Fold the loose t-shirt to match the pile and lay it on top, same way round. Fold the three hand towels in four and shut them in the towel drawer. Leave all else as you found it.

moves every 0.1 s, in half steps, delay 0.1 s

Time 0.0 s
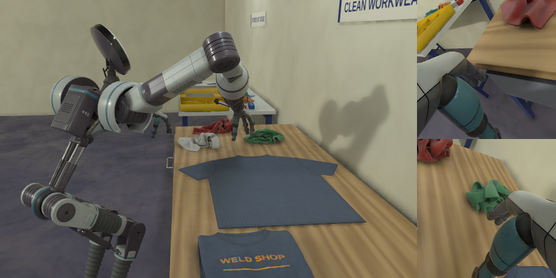C517 R545622702501600500562499579119t521486652i530630654m506630655e512512582 L428647799501600500438501422119t522514652i530370654m506370654e308646782

hold
E490493
E465476
E432453
E401431
E384420
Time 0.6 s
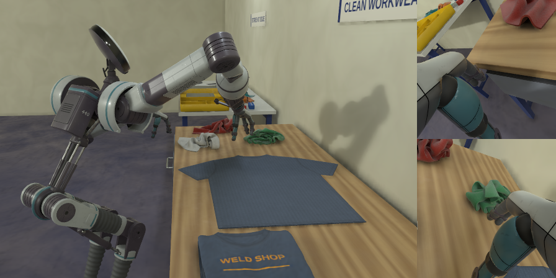C517 R545622702501600500562499579119t521486652i530630654m506630655e512512582 L428647799501600500438501422119t522514652i530370654m506370654e308646782

E386421
E408436
E442460
hold
hold
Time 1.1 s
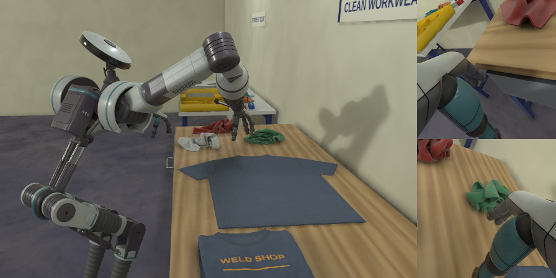C517 R545622702501600500562499579119t521486652i530630654m506630655e512512582 L428647799501600500438501422119t522514652i530370654m506370654e308646782

hold
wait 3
R500498500 L500498500
R500492500e503508490 L500492500e504500496
R500480500e508512481 L500480500e509496489
R500468500e510504477 L500468500e511486485
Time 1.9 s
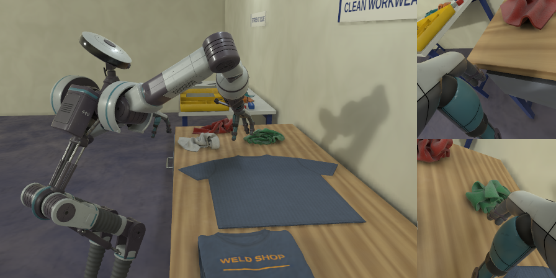C517 R545622702501600500562499579119t521486652i530630654m506630655e512513581 L428647799501600500438501422119t522514652i530370654m506370654e309646782

R500456500e508492479 L500456500e511476485
R500446500e504484480 L500448500e513468489
R500442500e500478482 L500442500502500500500e513466493
R500450500e501476486 L500448500e509466493
R500454500e501474490 L500454500e507466493
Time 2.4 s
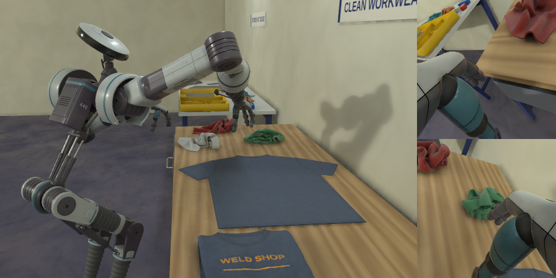C517 R545610702501600500562499579119t521486652i530630654m506630655e514511576 L428635799501600501438501422119t522514652i530370654m506370654e312640779

R500456502502500500500e501472492 L502458500e505466493
R500456500e501470492 L500456500e505464493
R500454500e501468494 L500454500e505462493
R500454500e502466496 L500454500e503460494
R500456500e502466498 L500456500e503460492
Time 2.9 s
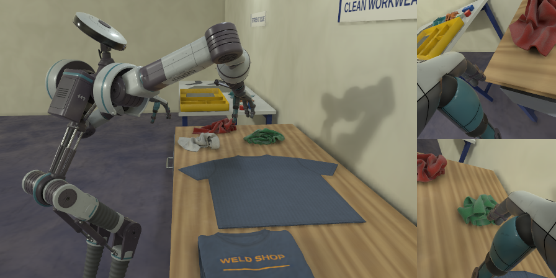C517 R545598702501600501562499579119t521486652i530630654m506630655e514503574 L428622799501600501438502422119t522514652i530370654m506370654e314630778

R500452500500500498500e500464496 L500454500e503460492
R500454500e500462498 L502454500e503460492
R500456500e500462498 L500456500e503460492
R500456500e500462498 L500456500e503460490
R500456500e500460498 L500456500e503460488
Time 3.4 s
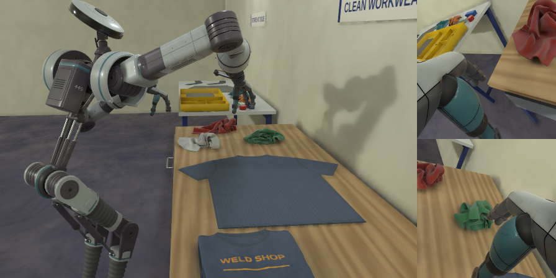C517 R545586702502600501562498579119t521486652i530630654m506630655e514494573 L428611799501600501438502422119t522514652i530370654m506370654e315620776

R500460500e500460500 L500460500e501460486
R500472500e502462504 L498470500e496464482
R500484500498500502500e505472506 L500484500498500500500e496476480
R500496500e504490504 L500498498e500494484
R502504500 Le501504492
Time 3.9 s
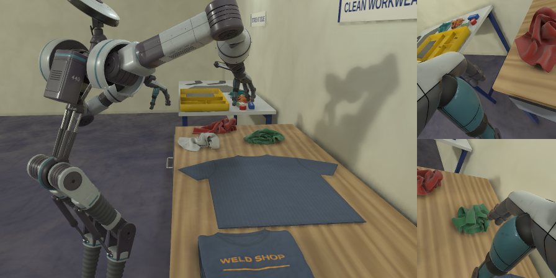C517 R545577702501600500562499579119t521486652i530630654m506630655e515484573 L428602799501600501438501422119t522514652i530370654m506370654e315610772

hold
R500494500
hold
hold
B499498495
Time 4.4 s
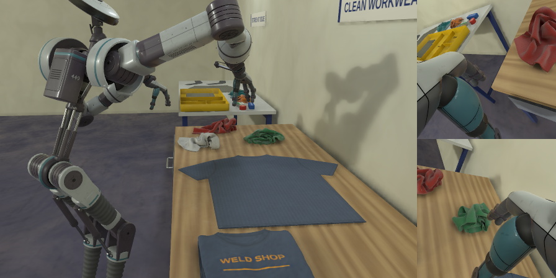C517 R545578702501600500562500579119t521486652i530630654m506630655e515484573 L428602799501600500438501422119t522514652i530370654m506370654e315611771

B497494486
B495488475
B492483465
B489478455
B487474445
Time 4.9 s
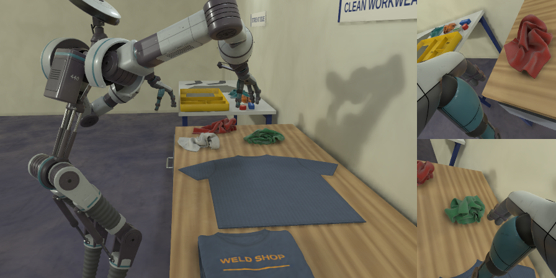C517 R551578687501600500567500574119t521486652i530630654m506630655e513484560 L440603791501600500433501426119t522514652i530370654m506370654e325611769

B485470437
B484468431
B482466426
B481464422
B481462419
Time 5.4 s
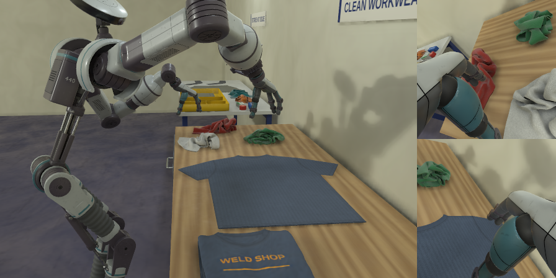C517 R563578626501600500582500557119t521486652i530630654m506630655e497484512 L479603753501600500418501443119t522514652i530370654m506370654e362611758

B481462419
B480463420
B481464422
B482466426
B484468431
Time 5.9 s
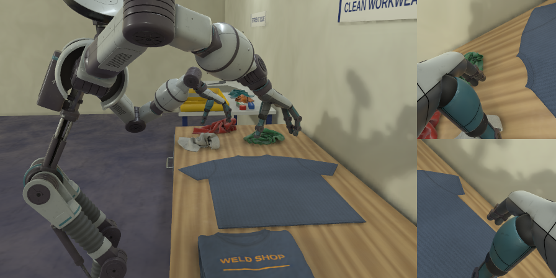C517 R559578549501600500595499532119t521486652i530630654m506630655e462484458 L514602694501600500405501469119t522514652i530370654m506370654e404611733

B485471438
B488475446
B490479456
B492484465
B494489476
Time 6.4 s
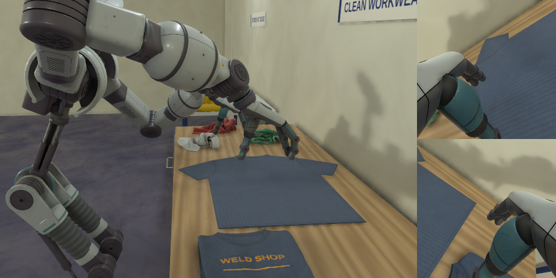C517 R541578494501600500599499511119t521486652i530630654m506630655e428484426 L528602645501600500401501490119t522514652i530370654m506370654e429611707

B497494487
hold
hold
hold
hold
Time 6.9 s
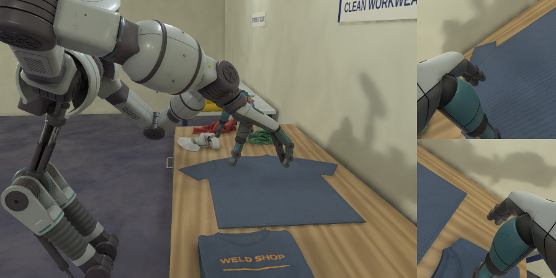C517 R535578483501600500600499506119t521486652i530630654m506630655e419484420 L530602635501600500400501494119t522514652i530370654m506370654e433611701

hold
hold
hold
hold
hold
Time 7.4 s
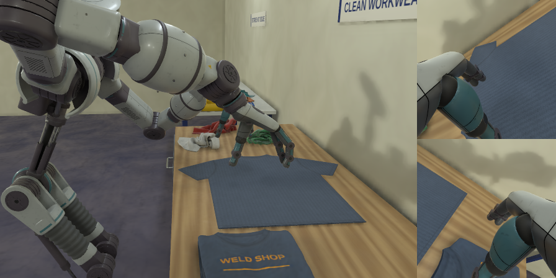C517 R535578483501600499600499506119t521486652i530630654m506630655e419484420 L529602635501600499400501494119t522514652i530370654m506370654e433611701

E508499
E531497
E564493
E598489
E622485
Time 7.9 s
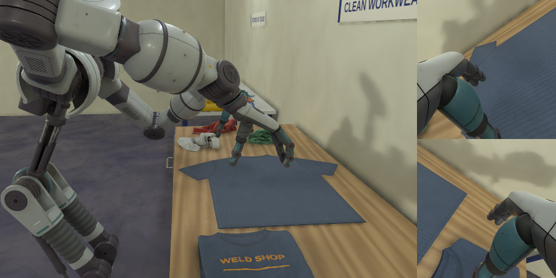C517 R535578483501600499600499506119t521486652i530630654m506630655e419484420 L530602635501600499400501494119t522514652i530370654m506370654e433611701

E632484
E626485
E603488
E568492
hold
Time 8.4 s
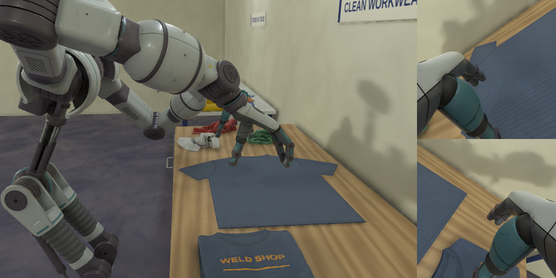C517 R535578483501600499600499506119t521486652i530630654m506630655e419484420 L530602635501600499400501494119t522514652i530370654m506370654e433611701

hold
hold
hold
hold
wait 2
E500512
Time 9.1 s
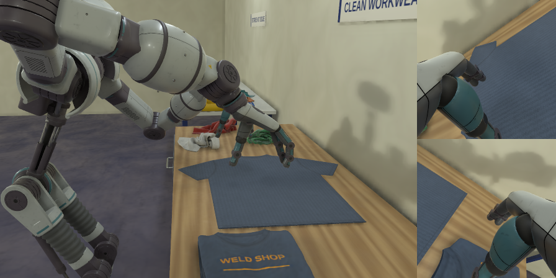C517 R535578483501600499600499506119t521486652i530630654m506630655e419484420 L530602635501600499400501494119t522514652i530370654m506370654e433611701

E500533
E500551
E500552
hold
hold
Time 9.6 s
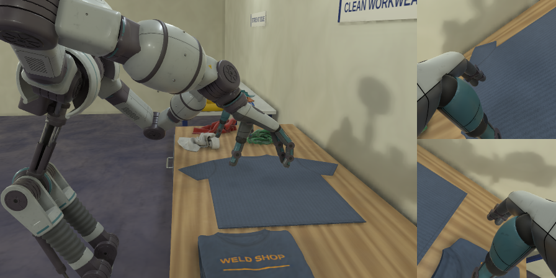C517 R535578483501600499600499506119t521486652i530630654m506630655e419484420 L530602635501600499400501494119t522514652i530370654m506370654e433611701

hold
hold
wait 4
L498500498
L494500495502500498500e499488514
L487500489504500496500e496476528
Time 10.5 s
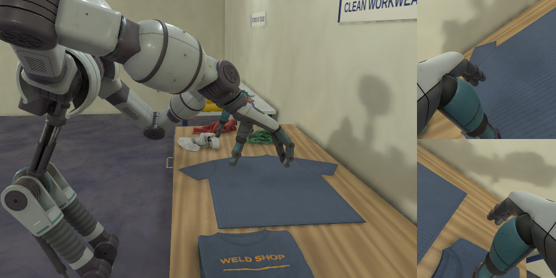C517 R535578483501600499600499506119t521486652i530630654m506630655e419484420 L529602635501600499400501494119t522514652i530370654m506370654e433611701

L481500486504502496500e495466539
L474504482504502496500e492462549
L466510483501502494500e489452555
L456518484502502496500e483446560
L449522486e479440562
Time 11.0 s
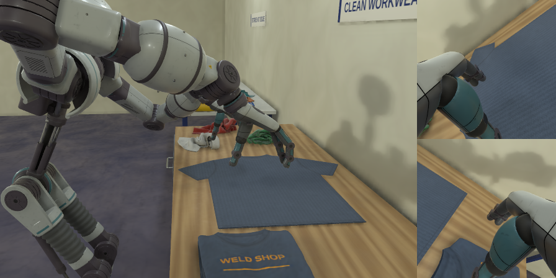C517 R535578483501600499600499506119t521486652i530630654m506630655e419484420 L523604631506600503400506496119t522514652i530370654m506370654e432602711

L441528491500502500500e475436562
L436534498e471434563
L432536502496500504500e469434559
L432534506497498506500e469438555
L434532508495498506500e470442545
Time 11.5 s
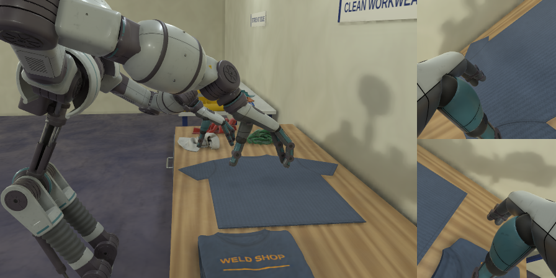C517 R535578483501600499600499506119t521486652i530630654m506630655e419484420 L507612630505600503400506496119t522514652i530370654m506370654e425586726

L441528509495498506500e471448537
L449524510497498508500e475458530
L463516509497498506500e482468520
L476512504e487482513
L490504501
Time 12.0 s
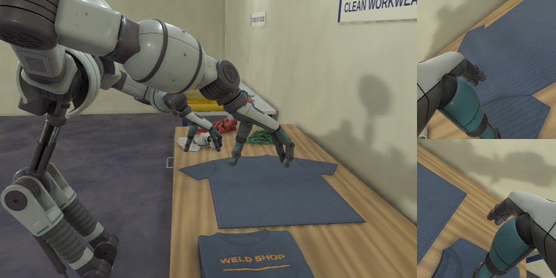C517 R535578483501600499600499506119t521486652i530630654m506630655e419484420 L493618632501600500400501494119t522514652i530370654m506370654e418574735

hold
hold
R498506504t500501500i500499500m500499500 L500502502t500499500i500501500m500501500
R495512510t500504501i500496501m500495500 L498504500t500496501i500504501m500505500
R491518517t500507501i500493501m500492500 L498506500t500493501i500507501m500508500
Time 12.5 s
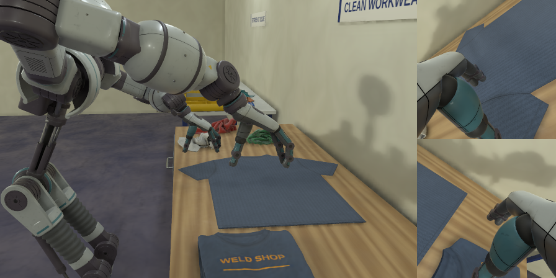C517 R535578484501600499600499506119t521487652i530628654m506630654e419484420 L493619632500600500400500494119t522513652i530372654m506370654e418573736

R490522521t500509501i500491501m500490500 L496506500t500491501i500509501m500510500
R488526523t500510500i500490500m500490500 L496508500t500490500i500510500m500510500
R484532525t500511500i500490500m500490500 L494508499t500489500i500510500m500511500
R484534529t500511500i500490500m500489500 L494510499t499489500i500510500m500511500
R483536534t500511500i500490500m500489500 L494510501t500489500i500510500m500511500
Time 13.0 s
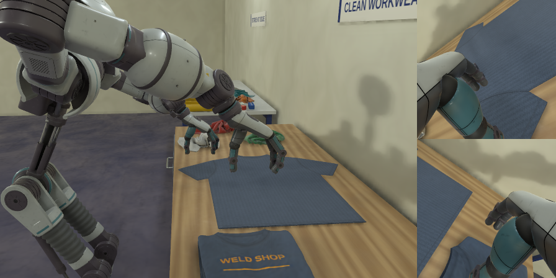C517 R532585490501600499600500506091t522502653i530613655m506614654e423485421 L492620632500600500400500494091t522498653i530387655m506387654e417574736

R483536534t500511500i500489500m500489500 L496510500t500489500i500511500m500511500
R483538534t500511500i500490500m500489500 L496510500t500489500i500510500m500511500
R483538534t500510500i500490500m500489500 L494510499t500490500i500510500m500511500
R483538532t500509500i500490500m500489500 L494510499t500491500i500510500m500511500
R483536532502500500500t500509500i500494500m500495500 L494510499t500491500i500506500m500505500
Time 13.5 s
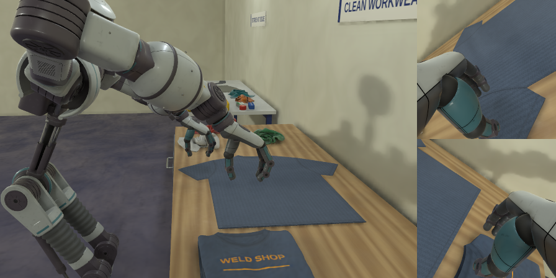C517 R528595498501600499600500506057t522519653i530597655m506596655e429488422 L490623632500600500400500494057t521481653i530403655m506404654e415575736

R483536532t500508500i500494500m500495500 L494510501t500492500i500506500m500505500
R483536534t500502500i500496500m500496500 L494510501t500498500i500505500m500504500
R483536534t500502500 L494512501t500502500i500501500m499500500
R485538533t500504499i500495499 L494512499t500495499i500505499m500502499
R483538532t499500500i500499500 L494510499t500499500i500501500m500501500
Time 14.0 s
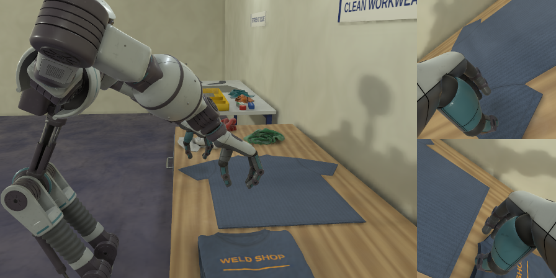C517 R524604507501600500600499506042t522526653i530589655m506589654e436492424 L489626632500600500400500494044t521475653i530411655m506410654e414575737

R483538532t500501500 L494510499t500498500i500502500m500501500
R484540527t500499500 L494510501t500493499i500504499m500503500
R486542525 L494512501t500499500i500499500m500500501
R488546523 L496510500t500501500m500499500
R490546521 L496510500m500499500
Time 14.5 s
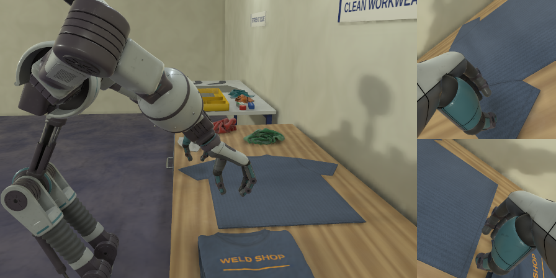C517 R520615514501600500600499506040t521528653i530588655m506588654e445497427 L487629632500600500400500494036t521469653i530414654m506412655e413576737

R491548517 L494510501
R495548510 L494510499
R496546504 L494510499
R498540500 L496508498
R500534498 L496506500
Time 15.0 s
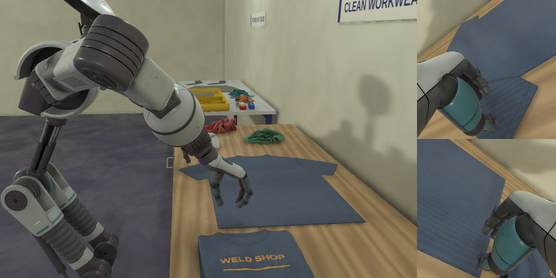C517 R518627517500600500600500506040t521527653i530588655m506588654e453504430 L486631632500600500400500494040t521472653i530412655m506412654e412577737

R500528500 L498504500
R500520500 L498504500
R500512500
hold
R500500500500500502500
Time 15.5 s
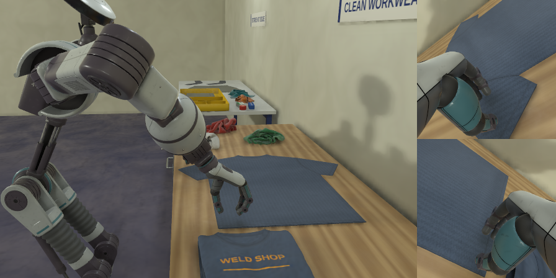C517 R518632517501600500600499506040t521527653i530588655m506588654e455508431 L485632632500600500400500494040t521472653i530412655m506412654e411578737

hold
R500500500
R500502498 L500502500
R500510496500500498500 L498510498
R500520496 L496522496500500498500e498506496
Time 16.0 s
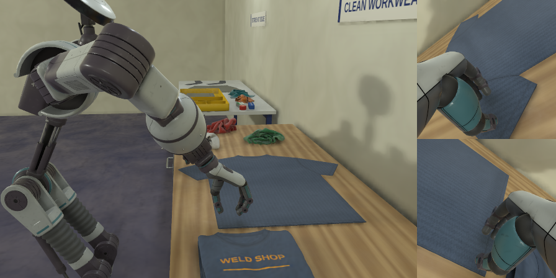C517 R518632517500600500600500506040t521527653i530588655m506588654e455508431 L485632632500600500400500494040t521472653i530412655m506412654e411578737

R499530494502500496500 L495530494e498510496
R499532494502500496500 L496532496502500496500e495512494
R497532494500500496500 L496530496
R500524496500500496500 L494526497500500496500
L496516498
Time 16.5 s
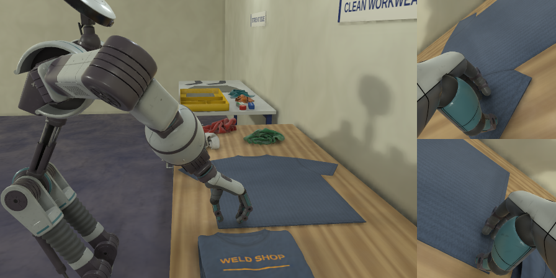C517 R518640516503600500600497506040t521527653i530588655m506588654e456513430 L484640631503600500400503494040t521472653i530412655m506412654e410580736

hold
R500500500
Lt500501501
L500504500
R502504500 L500506500t500502501
R502508500 L500510500
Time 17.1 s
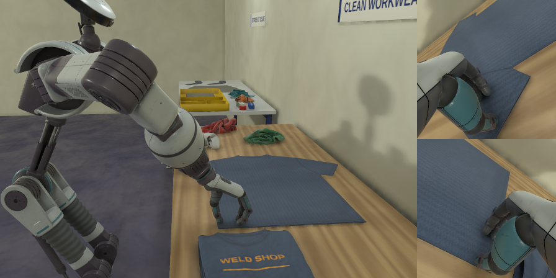C517 R518641516504600500600496506040t521527653i530588655m506588654e456515430 L484641630503600500400503494039t521471653i530412655m506412654e409581735

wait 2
Rt500500501 Lt501503500
Lt501504500
Rt500501501
R500508500i500501499 L500510500
R500510500 L500512500
R500514498 L500516500t502504501
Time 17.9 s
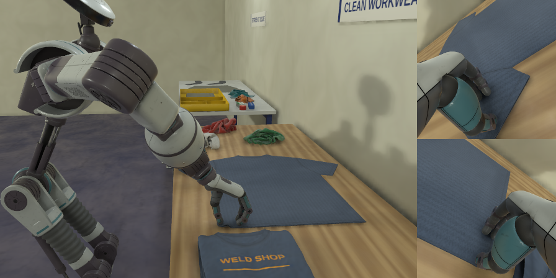C517 R518641516503600500600497506040t521528654i530588654m506588654e456515430 L484641630503600500400503494039t521471653i530412655m506412654e409581735

R502514498t501500500
Ri500500501 Lt502505502
Rt501499500
hold
Rm499500500 Lt502506501
hold
Rt502499500 Lt502507501
hold
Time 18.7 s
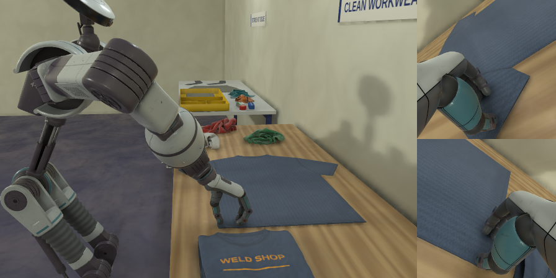C517 R518641516503600500600497506040t521528653i530588655m505588654e457515431 L484641630503600500400503494039t521471653i530412655m506412654e409581735

R502512498t501502500i500496500m500498500 L500514502t501500501i500503500m500503500
R502508498t501504500i500494500m501495500 L500510502t501497500i500505500m500505500
R500506498 L500506500t501496500i500506500m500505500
Rt500504500i500494500m500495500 Lt500496500i500506500m500505500
Rt500504500i500494499m500495500 Li500506500m500505500
R502506500i500494499m500495500 Lt500496500i500506500m500505500
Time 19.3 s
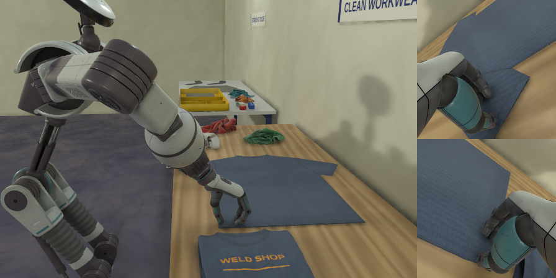C517 R518641516503600500600497506031t521531653i530582655m506582654e456515430 L484641630503600500400503494030t521469653i530418655m506418654e409581735

Rt500504500i500494500m500495500 Lt501495500i500506500m500505500
Rt500504500m500495500 Lt501495500i500506500m500505500
Rt500505500i500496500m500495500 Lt501495500i500507500m500505500
Rt500505500i500494500m500495500 Lt500494500i500507500m500505500
Rt500505500i500494500m500495500 Lt500494500i500507499m500505500
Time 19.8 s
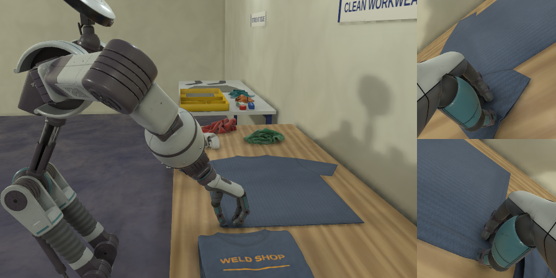C517 R518641516503600500600497506019t521535653i530574655m506575655e456515430 L484641630503600500400503494017t521464653i530427655m506426655e409581735

Rt500505500i500494500m500495500 L502508502t500494500i500508499m500505500
Rt500505500i500493500m500494500 Lt501494500i500507500m500505500
Rt500505500i500493500m500494500 Lt501493500i500506500m500505500
Rt500505500i500492499m500494500 Lt501493500i500506499m500506500
Rt500505500m500494499 Lt500493500m500506500
